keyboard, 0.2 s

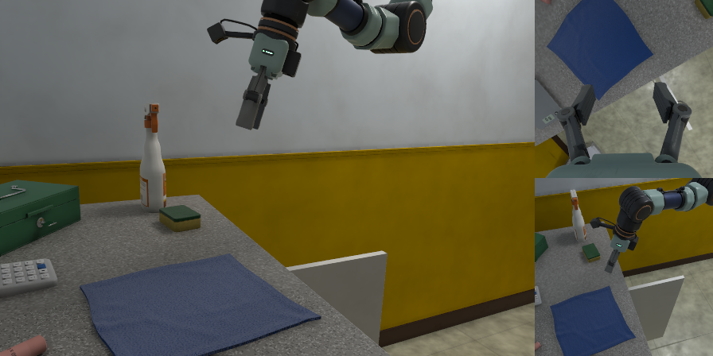R -28 64 692, -28 96 -6, 9 9 99, 76. Base. Camera 1235, 1 22 98, 100 -3 0

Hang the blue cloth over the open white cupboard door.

> a33 r24 s9 i1 q7 j3 x3
